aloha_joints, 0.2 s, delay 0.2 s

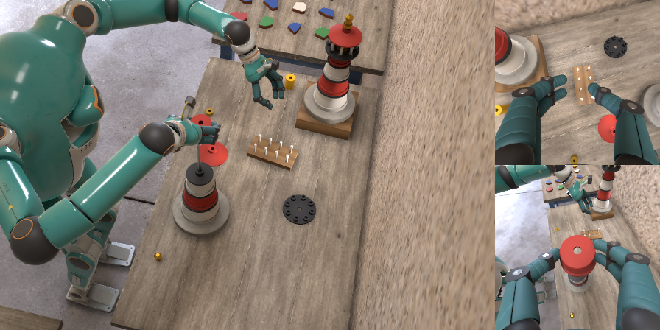R joints 102 72 -62 106 125 -55 68, 471 -43 428, 16 75 -64, 98 -20 0, 48, tips 0 -33 145, 12 31 146, -12 33 147. L joints 57 60 -28 99 -118 76 -71, 605 273 215, 54 -19 -82, -33 -94 0, 31, tips 0 24 145, 12 -24 147, -12 -24 147. Torso joints 469. Base. Camera 730 -881 1504, -9 57 -82, 97 22 4
[0.988, 1.053, -0.480, 1.723, -2.051, 1.324, -1.231, 0.24, 0.000, 0.024, 0.145, 0.012, -0.024, 0.147, -0.012, -0.024, 0.147, 1.772, 1.248, -1.083, 1.844, 2.173, -0.960, 1.189, 0.38, 0.000, -0.033, 0.145, 0.012, 0.031, 0.146, -0.012, 0.033, 0.147, 0.469, 0.000, 0.000, 0.000]

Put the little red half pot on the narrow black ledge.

[0.988, 1.054, -0.480, 1.724, -2.051, 1.325, -1.230, 0.25, 0.000, 0.024, 0.145, 0.012, -0.024, 0.147, -0.012, -0.024, 0.147, 1.736, 1.252, -1.082, 1.882, 2.164, -0.936, 1.170, 0.26, 0.000, -0.019, 0.142, 0.012, 0.023, 0.145, -0.012, 0.021, 0.145, 0.469, 0.000, 0.000, 0.000]
